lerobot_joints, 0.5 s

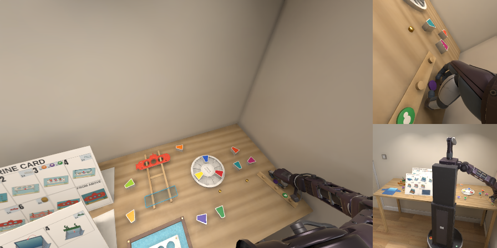R joints -3 68 -43 56 -13 21 68, 314 -536 -2, 4 -14 -99, 96 28 0, 18, tips 14 18 91, 14 60 91, 5 37 62, -8 34 56, -18 33 50. Torso joints 800. Base. Camera 129 -20 723, 68 -14 -71, -21 -98 0
{"j1.pos": -3.3, "j2.pos": 67.9, "j3.pos": -43.1, "j4.pos": 55.7, "j5.pos": -12.8, "j6.pos": 21.0, "j7.pos": 68.1, "grip.pos": 23, "thumb_x.pos": 14.1, "thumb_y.pos": 17.7, "thumb_z.pos": 90.7, "index_x.pos": 13.9, "index_y.pos": 60.4, "index_z.pos": 91.0, "middle_x.pos": 5.4, "middle_y.pos": 36.7, "middle_z.pos": 62.3, "ring_x.pos": -8.1, "ring_y.pos": 34.1, "ring_z.pos": 55.6, "little_x.pos": -17.6, "little_y.pos": 32.7, "little_z.pos": 50.0, "t1.pos": 800.0, "forward.pos": 0.0, "left.pos": 0.0, "turn_left.pos": 0.0}

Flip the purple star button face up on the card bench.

{"j1.pos": -3.1, "j2.pos": 67.6, "j3.pos": -43.2, "j4.pos": 55.2, "j5.pos": -12.9, "j6.pos": 21.2, "j7.pos": 68.0, "grip.pos": 12, "thumb_x.pos": 14.0, "thumb_y.pos": 22.6, "thumb_z.pos": 90.6, "index_x.pos": 14.1, "index_y.pos": 53.8, "index_z.pos": 92.1, "middle_x.pos": 5.4, "middle_y.pos": 36.8, "middle_z.pos": 61.5, "ring_x.pos": -8.1, "ring_y.pos": 34.2, "ring_z.pos": 55.8, "little_x.pos": -17.4, "little_y.pos": 32.7, "little_z.pos": 49.9, "t1.pos": 799.8, "forward.pos": -0.1, "left.pos": 0.0, "turn_left.pos": 0.0}
